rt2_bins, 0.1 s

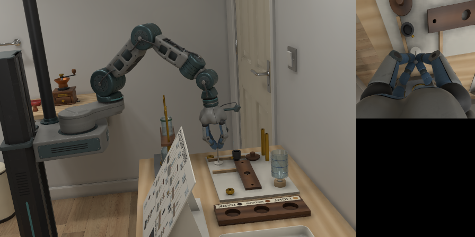R 587 -165 94, 8 -2 -100, -89 -46 -6, 9, tips 0 -14 157, 14 0 158, 0 14 158, -14 0 158. Base. Camera 177 -1686 692, 16 94 -29, 98 -20 -8

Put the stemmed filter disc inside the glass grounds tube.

0 128 128 129 128 128 128 255 128 128 128 128 128 128 128 128 128 128 128 128 128 128 128
